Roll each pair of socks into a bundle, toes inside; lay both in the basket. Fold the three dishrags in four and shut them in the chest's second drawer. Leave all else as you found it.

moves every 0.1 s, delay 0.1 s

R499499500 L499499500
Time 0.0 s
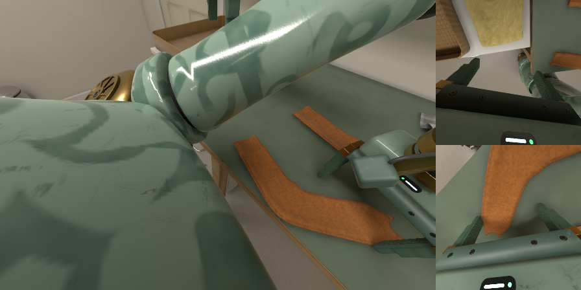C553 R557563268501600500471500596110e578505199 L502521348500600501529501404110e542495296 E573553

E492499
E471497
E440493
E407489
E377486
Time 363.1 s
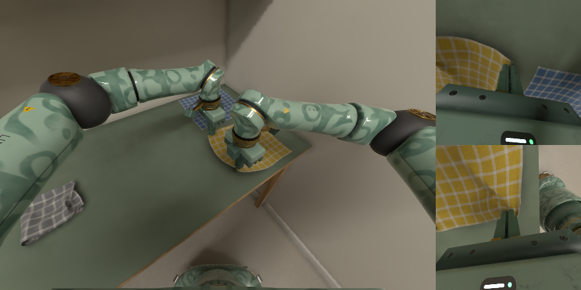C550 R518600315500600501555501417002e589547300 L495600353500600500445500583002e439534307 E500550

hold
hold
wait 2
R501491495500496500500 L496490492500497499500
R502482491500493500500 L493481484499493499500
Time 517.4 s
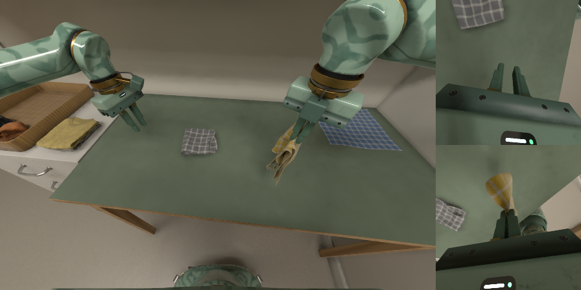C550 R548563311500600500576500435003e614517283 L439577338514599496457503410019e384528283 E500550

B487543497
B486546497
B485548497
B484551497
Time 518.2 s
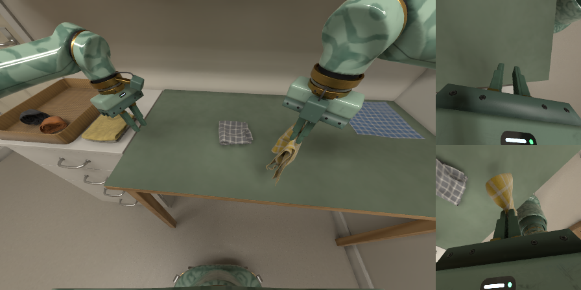C550 R548563311500600500576500435003e614517283 L439578338514599496457503410019e385528284 E500550

B482558497
B482559496
B481559496
B481560496
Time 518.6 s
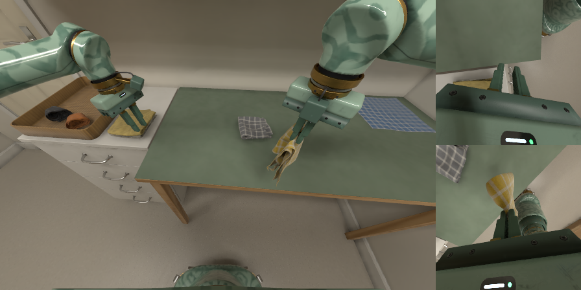C550 R548563311500600500576500435003e614517283 L439578338514599497457503410019e385528284 E500550

B481560497
B481561497
B481561496
B481560496
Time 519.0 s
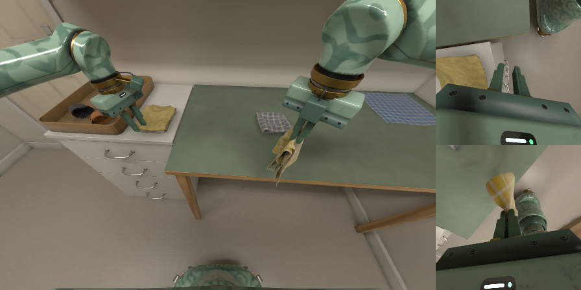C550 R548563311500600500576500435003e614517283 L439578338514599496457503410019e384528283 E500550

B481559497
B481559497
B482558496
B482557496
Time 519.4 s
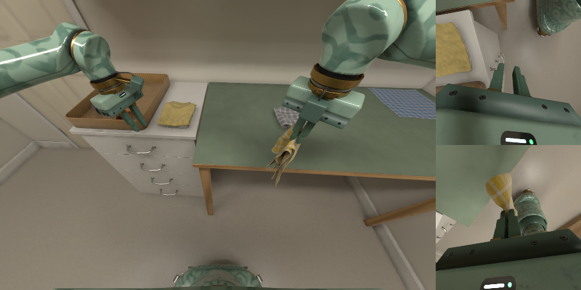C550 R548563311500600500576500435003e614517283 L439577338514599497457503410019e384528284 E500550

B483555497
R501500499 B483553497
B484551497
B484550497
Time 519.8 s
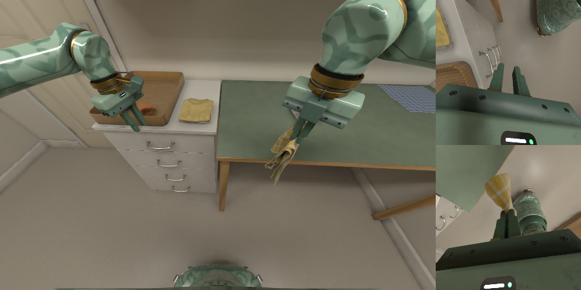C550 R548563311500600500576500435003e614517283 L439578338514599497457503410019e385528283 E500550

B485548497
B486545497
B486543498
B487541498
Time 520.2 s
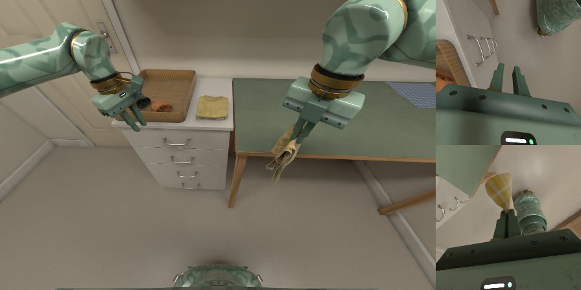C550 R548563311500600500576500435003e614517283 L439578338514599497457503410019e385528284 E500550

B488538498
B489535498
B490532498
B491529498
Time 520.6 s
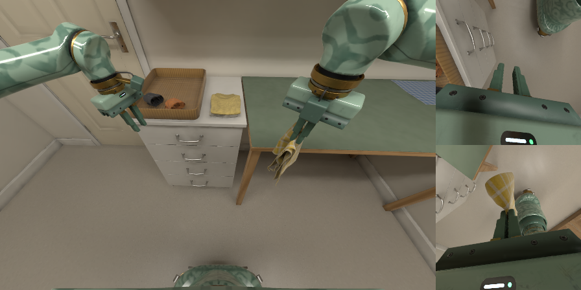C550 R548563311500600500576500435003e614517283 L439578338514599497457503410019e385528284 E500550

B492526498
B493523499
B494520499
B495516499
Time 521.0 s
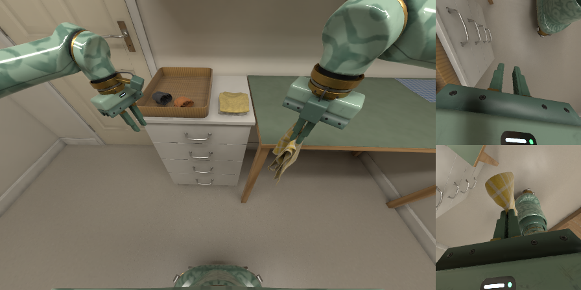C550 R548563311500600500576500435003e614517283 L439578338514599497457503410019e385528284 E500550

B496513499
B497509499
B498505500
hold
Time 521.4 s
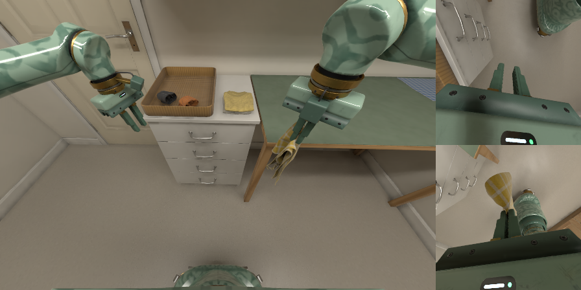C550 R548563311500600500576500435003e614517283 L439578338514599497457503410019e385528284 E500550

hold
hold
hold
hold
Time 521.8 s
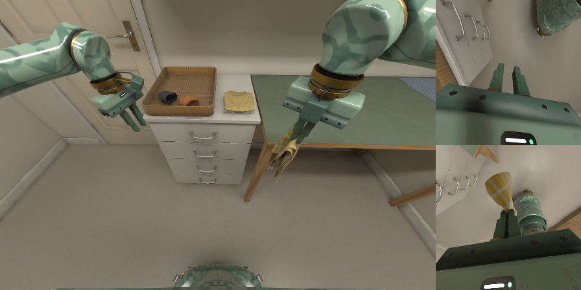C550 R548563311500600500576500435003e614517283 L439578338514599496457503410019e384528283 E500550

hold
hold
hold
hold
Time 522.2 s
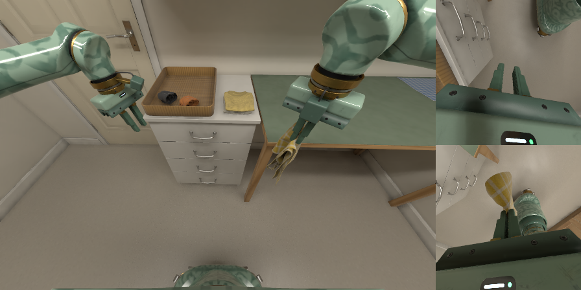C550 R548563311500600500576500435003e614517283 L439578338514599496457503410019e385528283 E500550

hold
hold
hold
hold
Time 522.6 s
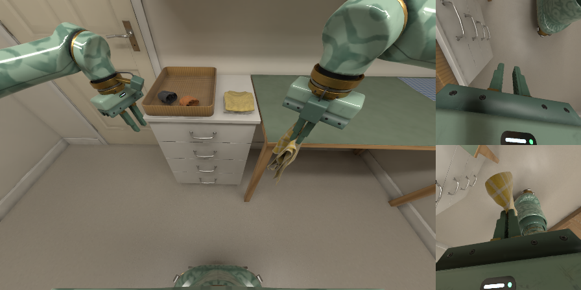C550 R548563311500600500576500435003e614517283 L439578338514599496457503410019e385528284 E500550

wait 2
R500504500e500506502 L500504500e500506501
R500511500e501515505 L500511500e498515503
R500518501499500500500e501524508 L500519500499500500500e497524505
R500523501e502529509 L500524501e496529506
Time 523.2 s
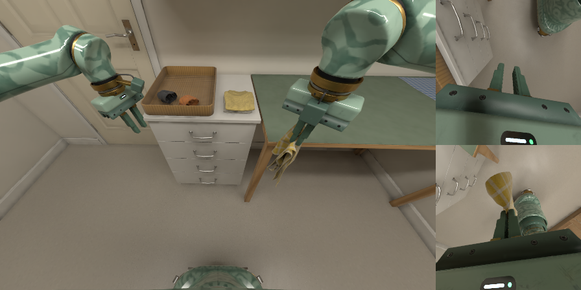C550 R548563309500600500576500435003e614517283 L439578337514599496457503410019e384528283 E500550

R500528501e502531509 L500528501e496532505
R500526499e502528508 L500526499e496529504
R500520499e502523507 L500520499e496524504
R500518500e502523508 L500518499e496523505
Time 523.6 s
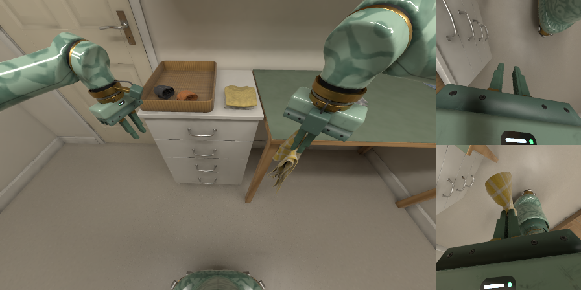C550 R548565305500600499576499435003e615521281 L439581332514599496457502410019e383531280 E500550

R501521500e502526509 L500520500e496526505
R501522500e502527509 L500522500e496527505
R500520499e502525509 L500520499e496526505
R500519498e501524509 L500518499e496526505
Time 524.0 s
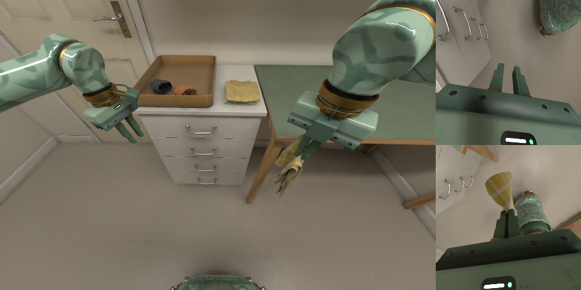C550 R548565300500600499576499435003e616522279 L439580327514599496457502410019e381532277 E500550

R500520498e501525509 L499520499e496527505
R500519499e501525509 L500519499e496526505
R500516499e501523509 L500516498e496525505
R500512498e500521510 L500512498e496523506
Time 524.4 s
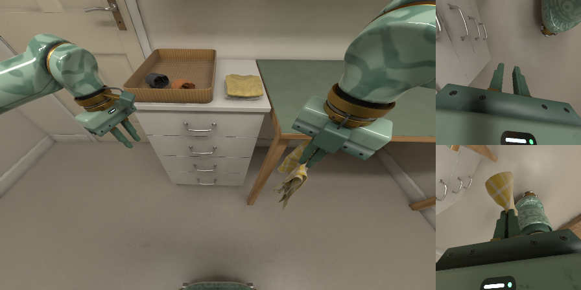C550 R548563294500600499576499435003e617523278 L439578321514599496457502410019e379534273 E500550

R500506498e500514507 L500505499501500500500e498515504
R500501498501500500500 L500500499e500506502
R500498498
hold
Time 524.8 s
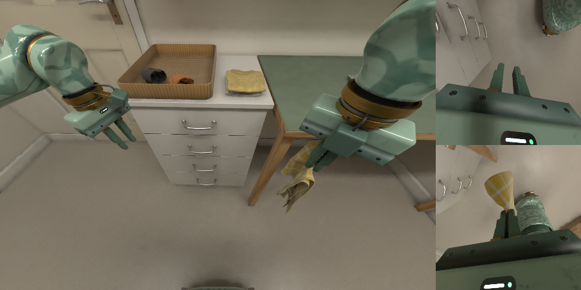C550 R548560291500600500576500435003e617523277 L439575318514599497457503410019e378535271 E500550

hold
hold
hold
hold
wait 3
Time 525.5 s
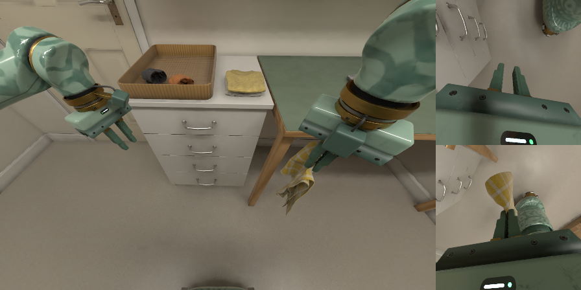C550 R548560291500600500576500435003e617523277 L439575318514599497457503410019e378535271 E500550

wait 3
L501500500
L505501500500503499500
L512504500500507495500
L522507499501512491500
L531509499502517487500
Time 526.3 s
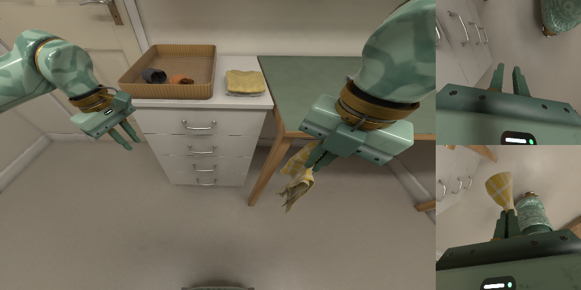C550 R548560291500600500576500435003e617523277 L442577318519598495451505413019e378536272 E500550

L541510498503521482500
L550509497504523477500
L557507495506523472500
L563502493508523467500
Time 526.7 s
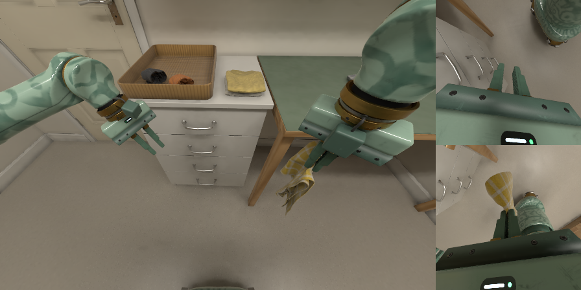C550 R548560291500600500576500435003e617523277 L461581317543590490431525433019e382544276 E500550

L567495492510521462500
L568487494512516457500e518543498
L564479499514509454500e518546492
L554472507515500452500e520551486
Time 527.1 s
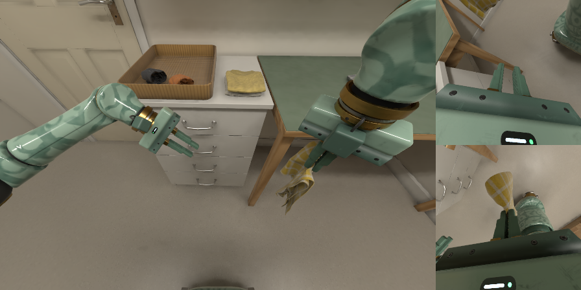C550 R548561291500600500576500435003e617523277 L488578314581557484442570458019e389560277 E500550

L540469518514490452500e522554479
L524471530513480454500e524555472
L506480541510470460500e525553466
L493498546507462470500e528550461
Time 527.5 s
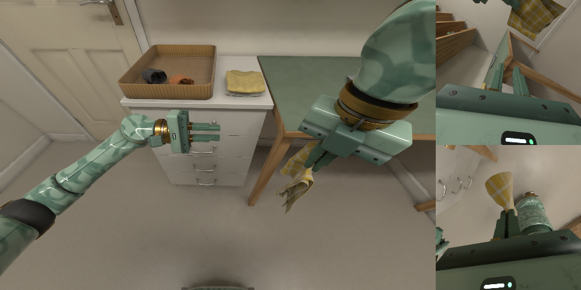C550 R548561291500600500576500435003e617523277 L503566323600497505505596472019e398581270 E500550

L490517545506458481500e532546459
L489533538504458491500e536540459
L485545531501458499500e538535458
L480554523496459506500
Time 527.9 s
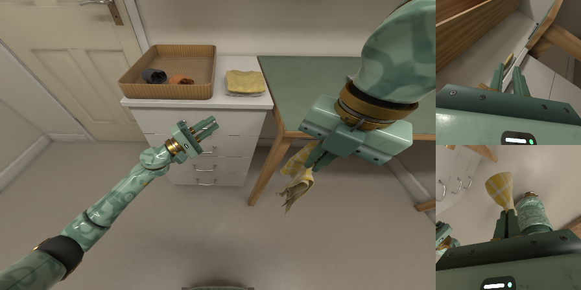C550 R548561291500600500576500435003e617523277 L499574341578471555538592493019e411599255 E500550

L476561514491461511500
L474565505487465514500e534518457
L474566495485470516500e533513459
L476566487483475517500e531509462
